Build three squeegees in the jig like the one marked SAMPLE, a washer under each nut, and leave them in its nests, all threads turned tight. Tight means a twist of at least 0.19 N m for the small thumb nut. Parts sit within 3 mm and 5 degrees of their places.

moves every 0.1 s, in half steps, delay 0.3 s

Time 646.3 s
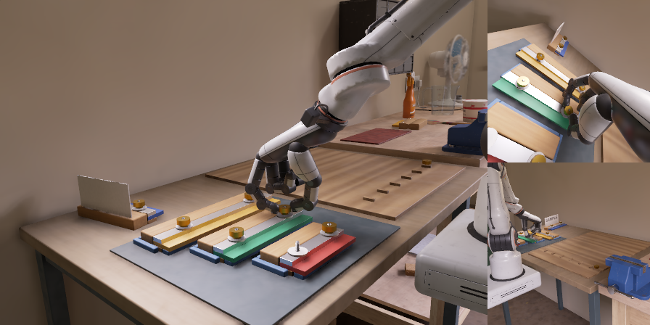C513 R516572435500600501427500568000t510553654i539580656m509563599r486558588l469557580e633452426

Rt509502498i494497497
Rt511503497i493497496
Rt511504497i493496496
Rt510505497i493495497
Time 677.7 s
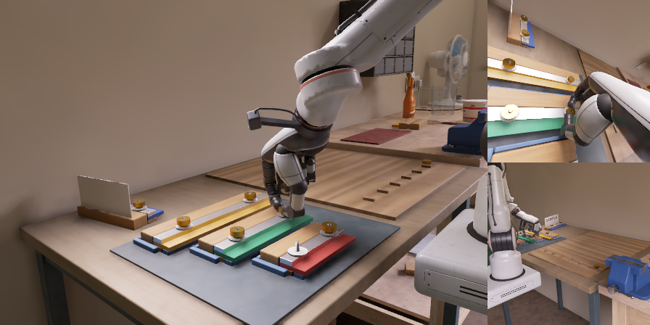C513 R515572434501600500472500596005t522548653i525584655m509564588r486561579l469559572e617452422

R510502500500510500500
R510502498500510500500t506520491
R510502498500510500500
R510502498500510500500
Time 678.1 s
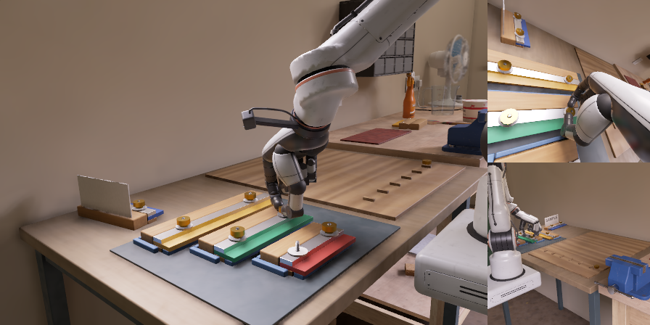C513 R515572434501600500477500597005t522548653i526584655m509564588r486561579l469559572e615453422

R510502498500510500500
R510502498500510500500
R510502498500510500500
hold
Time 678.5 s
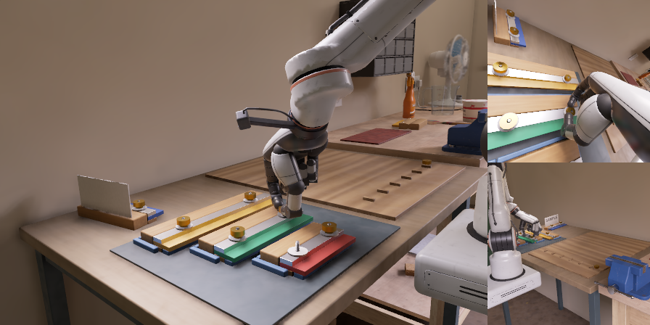C513 R515572434501600500483500599005t522548653i526584655m509564588r486561579l469559572e614453421

hold
R510504500t506515493i502485493
Rt502505498i501495498
R510506498t500499500i500501500
Rt500499500
Rt500499500i500501500
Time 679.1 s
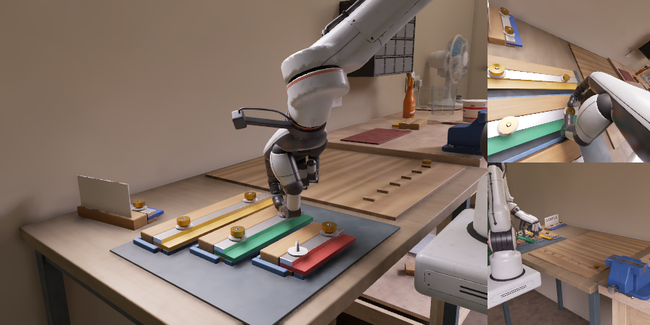C513 R515572434501600500486500599006t522547654i526584655m509564588r486561579l469559572e613453421

Rt500498500i500501500
Rt500495501i499504500m500499503r500499502l500499502
R504500498500498502500t501495501i498505500m500499508r500500505
R502498500500490502500t502497501i498505500m500499508r500499506l501497507
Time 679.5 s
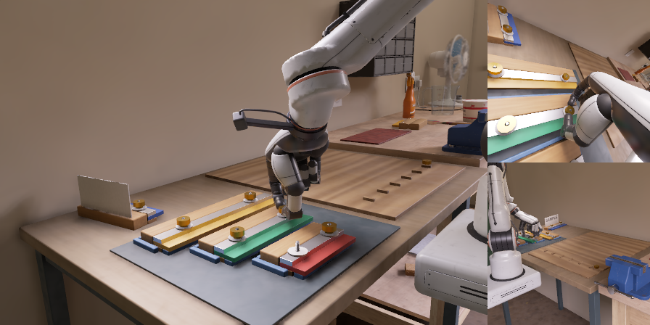C513 R516573434501600500487500599009t522545654i526588656m509564588r486561579l469559572e613453421

R502498500500478500500i499502500m500500509r500495506l501499504
R502498500500464500500m500500508r500496506l501498507
R502500500500452502500i500499500m500499507r500501505l501499506
R502500500498444502500r500501505
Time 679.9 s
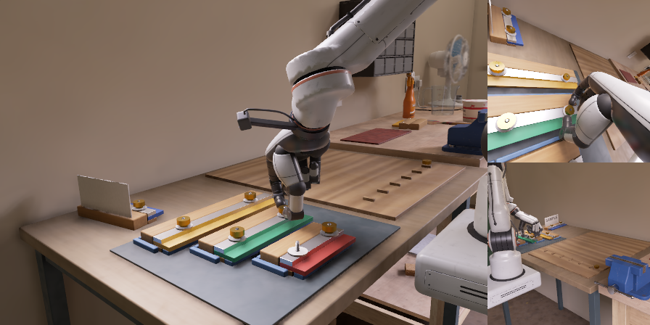C513 R516573434501600500479500598016t524541655i524593656m509563598r486559586l469557578e615453421

R502498500498444502500m499500502r500500503
R502498500500446502500r500499502
R504498500500446502500m500500501l500500501
R504498498498458504500r500500501
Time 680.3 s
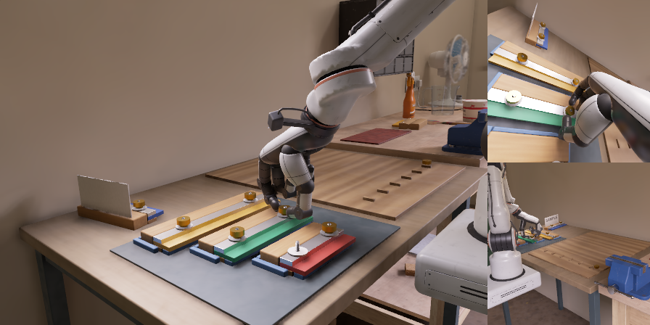C513 R516573434501600500443501582015t524541655i524593656m509562604r486558592l470556584e626452424

R502498500498472504500
R502500500500486502500
hold
hold
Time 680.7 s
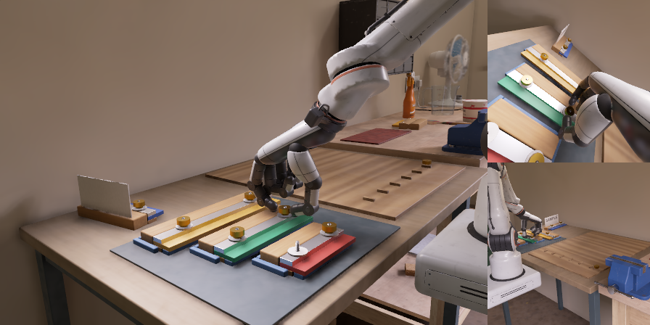C513 R515573434500600500420501560015t524541655i524593656m509562605r486557594l469556585e635452425

hold
hold
R504502496
R504502494
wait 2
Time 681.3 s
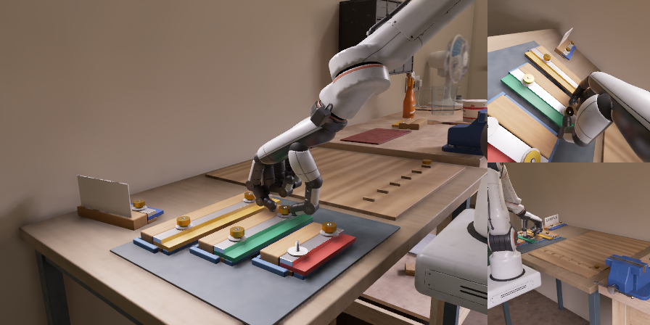C513 R515573435500600500419500559015t524541655i524593656m509562605r486557594l469556585e635452425

R504502498
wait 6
R504502498
R504502500
R504502500502500498500
hold
hold
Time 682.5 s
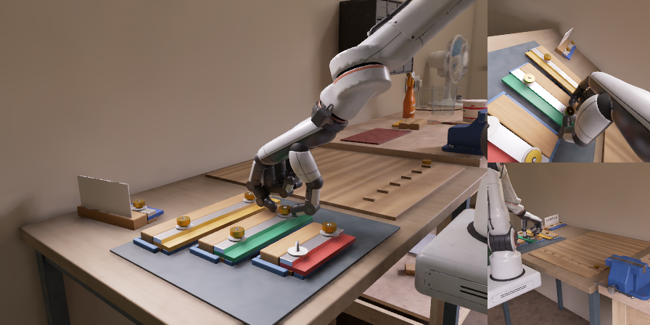C513 R516573434500600500419500559015t524541655i524593656m509562605r486557594l469556585e636452425

hold
Rt500502500i500498501
Rt500505500i500495501
Ri501495500
Ri501494500
Rt501497500i501494500
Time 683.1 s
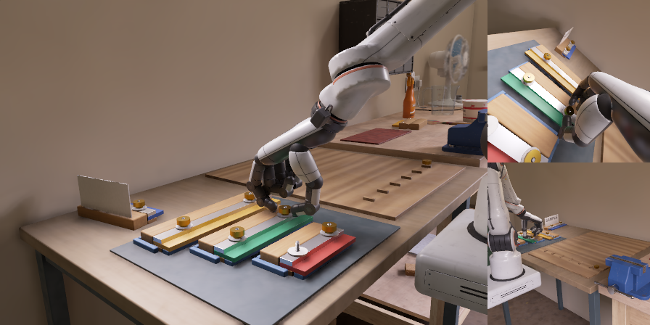C513 R516573435501600501419500559014t524542655i524592657m509562605r486557594l469556585e635452425

Ri500494500
Rt501503498i501496497r500500499l501500499
Rt501514495i502489493m500500496r500500496l501501496
Rt502521491i504482489m500499495
